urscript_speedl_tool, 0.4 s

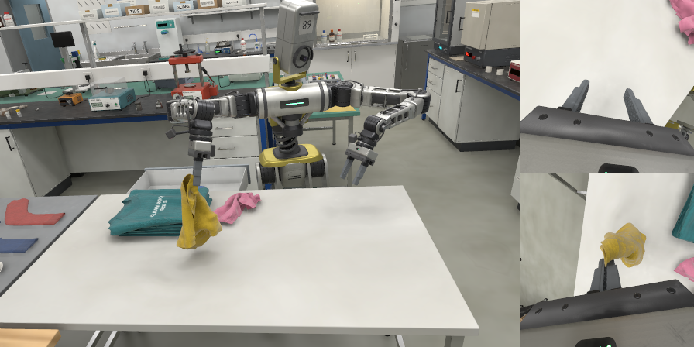R -230 477 997, -18 92 -35, -35 27 89, 2. L 270 617 1221, -47 84 -28, -41 7 91, 63. Base. Camera 1571, -4 42 91, 100 8 0

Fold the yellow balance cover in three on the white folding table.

speedl(in_tool([-0.087, -0.020, -0.124, -0.04, -0.01, -0.34]), a=5) # right
rq_move(242) # right
speedl(in_tool([0.028, 0.042, 0.012, 0.11, 0.39, -0.28]), a=5) # left
rq_move(100) # left
set_base([0.000, 0.000, 0.000])
